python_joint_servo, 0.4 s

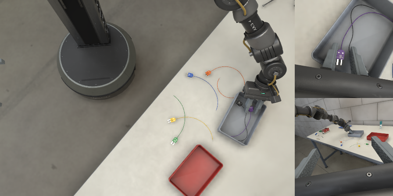R joints 35 41 -26 121 -50 18 -115, 450 -85 1195, 5 100 -7, 100 -5 0, 110. L joints 61 62 -116 35 1 37 -88, 549 724 874, 59 -14 -80, -22 -97 0, 26. Torso joints 847. Camera 665 311 1855, -20 1 -98, 9 100 -1
right.servo_j([0.616, 0.714, -0.459, 2.120, -0.871, 0.322, -2.009])
right.gripper.move(0.110)
left.servo_j([1.064, 1.077, -2.031, 0.618, 0.013, 0.642, -1.529])
left.gripper.move(0.026)
torso.move(0.847)

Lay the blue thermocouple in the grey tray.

right.servo_j([0.614, 0.716, -0.457, 2.124, -0.870, 0.321, -2.007])
left.servo_j([1.185, 1.166, -2.077, 0.789, -0.041, 0.567, -1.564])
